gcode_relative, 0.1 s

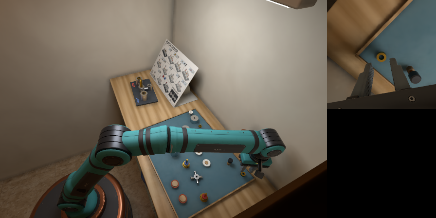R 727 -565 62, 0 0 -100, -67 74 0, 31. Camera 214 -563 825, 46 51 -73, 74 -67 0

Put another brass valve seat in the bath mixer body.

G91 G1 X0.0 Y0.0 Z-7.0
